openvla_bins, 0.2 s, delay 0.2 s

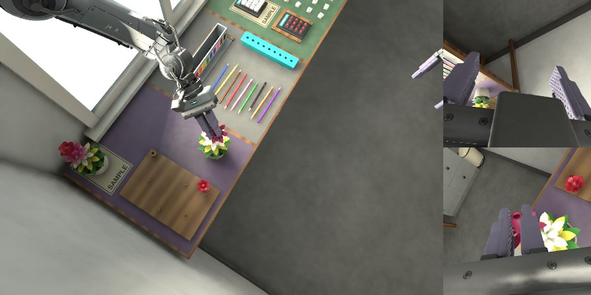R -21 -42 780, 43 80 41, -89 32 32, 14. L 557 -156 741, -25 49 84, 29 86 -41, 94. Base. Camera 957, 1 -27 -96

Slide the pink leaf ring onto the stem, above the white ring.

130 128 118 125 132 128 99 128 128 128 128 128 128 255 128 128 128
